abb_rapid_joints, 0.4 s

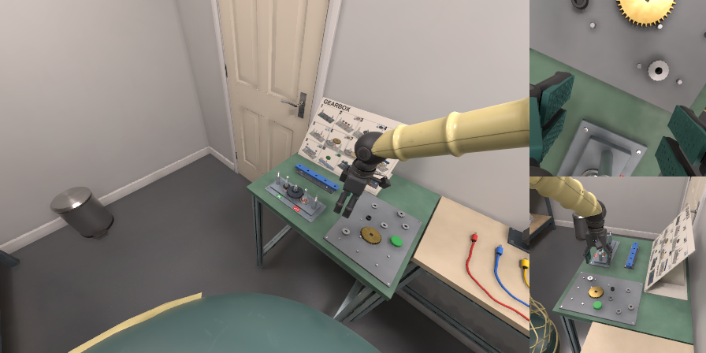R joints 126 8 49 108 -59 -50 -16, 632 104 104, 1 1 -100, -100 -4 -1, 82. Torso joints 656. Camera 115 51 641, 57 45 -69, 63 -78 0
MoveAbsJ [126.1,7.7,49.1,108.4,-59.0,-50.1,-16.4], vmax, fine, tool0;
g_MoveTo 82.3;
Set_torso [655.8];

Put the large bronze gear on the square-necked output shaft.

MoveAbsJ [124.8,14.9,43.8,113.0,-65.6,-47.7,-25.5], vmax, fine, tool0;
